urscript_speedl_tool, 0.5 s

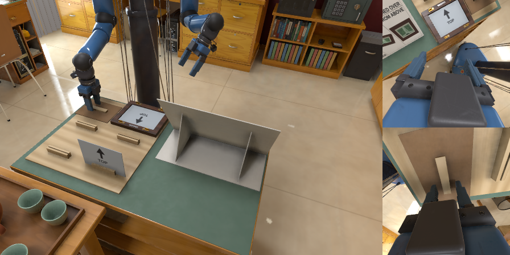R -429 736 969, 0 100 0, -34 0 -94, 46. L 8 550 1022, -49 83 -27, -49 0 87, 94. Base. Camera 772, 3 66 75, 100 -5 0

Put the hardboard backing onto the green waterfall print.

speedl(in_tool([0.001, 0.001, 0.021, 0.01, -0.01, 0.01]), a=5) # right
rq_move(130) # right
speedl(in_tool([0.000, 0.000, 0.000, 0.00, 0.00, 0.00]), a=5) # left
rq_move(0) # left
set_base([0.000, 0.000, 0.000])
